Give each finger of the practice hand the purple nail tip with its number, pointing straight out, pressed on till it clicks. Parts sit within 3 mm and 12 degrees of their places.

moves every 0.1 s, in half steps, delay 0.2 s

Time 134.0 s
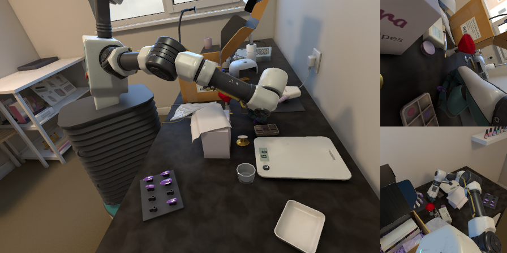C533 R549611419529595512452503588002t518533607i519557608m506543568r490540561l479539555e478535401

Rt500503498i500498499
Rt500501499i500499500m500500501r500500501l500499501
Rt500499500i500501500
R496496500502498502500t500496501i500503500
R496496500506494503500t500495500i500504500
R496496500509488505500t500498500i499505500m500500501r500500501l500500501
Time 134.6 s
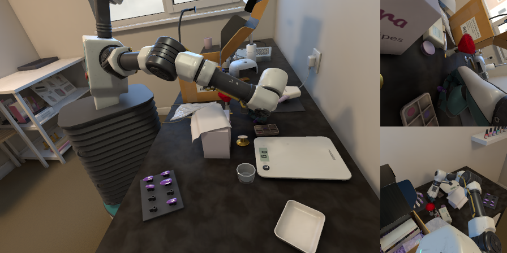C533 R549611419529595512452503588003t518533607i518558608m506543567r490540560l479539554e478535401

R498494500511486507500t500500499m500500504r500500503l500500503
Rm500500505r500501503l500500503
R496496502m500500505r500501503l500501503
Rt500501500m500500502r500500502l501500502
Rm500501502r500500502
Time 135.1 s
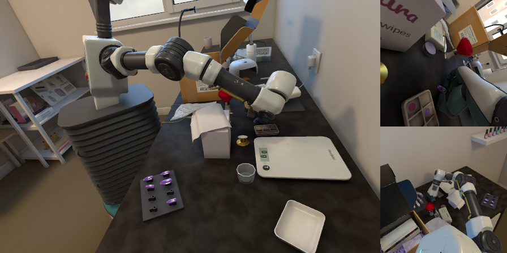C533 R550611420523595521445495583009t518530607i518563608m506543572r491540563l478539557e483537407

Rl500500501
Rr499500501l500500501
hold
hold
R494494503500494500500t500505499i501495500
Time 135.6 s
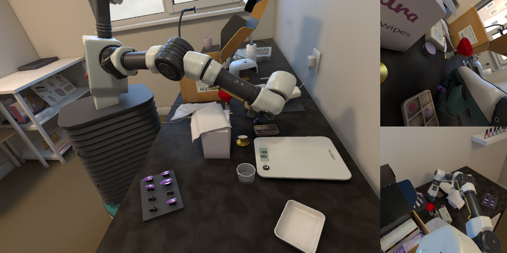C533 R549611420523595521445495584009t518530607i518564608m506544574r490540565l479539559e483537407

R494494503502490500500
Rt500504500i501495500
Rt500501500
Rt500499499i500498498m500500499
Rt500501498i500496498m500500497r500500497l500500497
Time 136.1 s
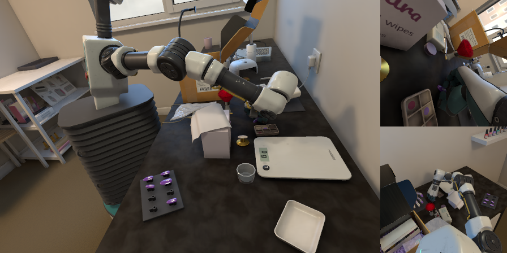C533 R549611420522595522442495581003t518534606i518560608m506544574r490540566l479539559e484538408

Ri500497498l501500497
Rt500504499i500497499m500500497
Ri501496499m500500497r500500497l501501498
Rt500506498i501494498m500500497l501501498
Rt500507497i501493497m500500497r500500497l500500498
